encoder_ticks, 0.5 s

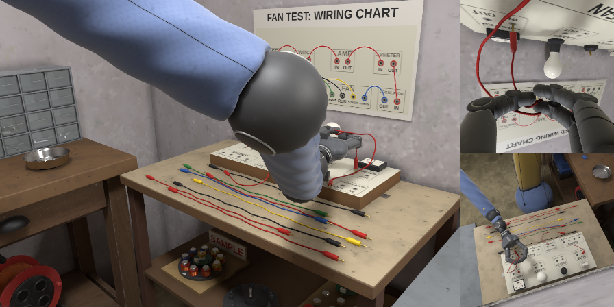R joints 38 53 -76 77 39 -3 -22, 982 -468 161, 99 17 2, -17 99 0, 0, tips 0 -14 159, 15 2 160, -15 3 161. Torso joints 921. Base. Camera -93 -909 496, 75 58 -32, 60 -80 -4
2483,2650,1188,2927,2487,2014,1802,0,0,-14,159,15,2,160,-15,3,161,921,0,0,2048

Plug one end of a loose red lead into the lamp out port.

2480,2648,1188,2923,2489,2017,1802,0,0,-14,158,15,3,160,-15,3,160,921,0,0,2048
